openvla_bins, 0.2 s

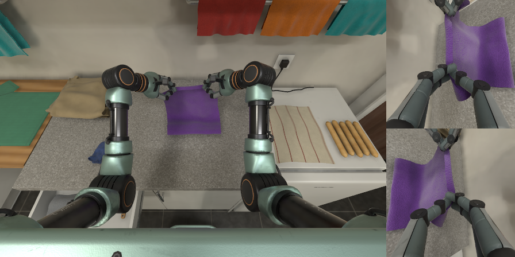R 57 -165 686, -55 -7 83, 0 -100 -8, 0, tips 0 -7 146, 12 -2 145, -12 8 147. L -86 -158 694, 54 -7 84, -1 100 9, 0, tips 0 6 146, 12 3 145, -12 -7 147. Base. Head 0 56. Camera 829, 0 -55 -83

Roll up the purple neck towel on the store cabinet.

128 127 139 129 132 128 0 128 128 128 128 128 128 128 128 128 128 127 139 129 126 128 0 128 128 128 128 128 128 128 128 128 128 128 128 128 128
